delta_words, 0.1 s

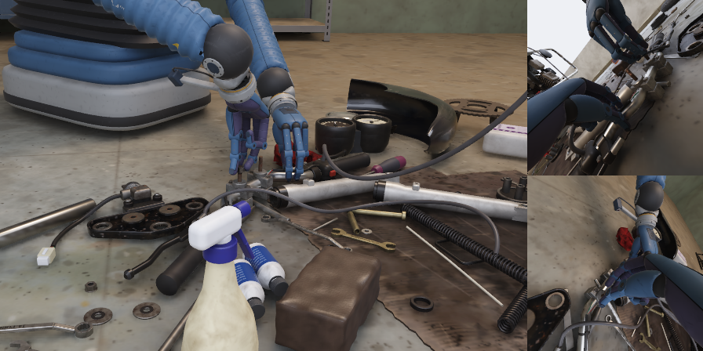R -38 351 947, -7 100 -7, 46 10 88, 22, tips 15 23 144, 24 60 142, 6 60 142, -9 32 70. L 66 408 1049, 11 90 -43, -23 44 87, 19, tips 14 -25 144, 24 -59 142, 6 -58 143, -9 -35 58. Camera 442, 1 37 93, 100 -3 0

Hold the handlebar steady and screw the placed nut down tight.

R near 1 tipaway 1 ccw 30 close 1t500500501m500500500r500500499 L left 1 tipaway 0 close 15t501478499i498513494m499512495r500499501
